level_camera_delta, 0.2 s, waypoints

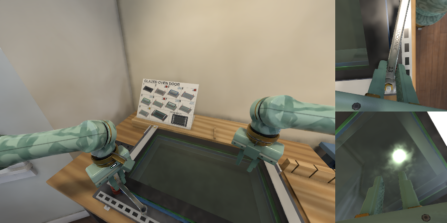R 263 348 241, 0 100 0, 69 0 -72, 24. L -167 406 210, 8 100 -6, -62 1 -78, 16. Base. Head 0 30. Camera 536, 0 50 87, 100 0 0

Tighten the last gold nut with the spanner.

R500500499500500501500 L494499492500532500484 B500500501
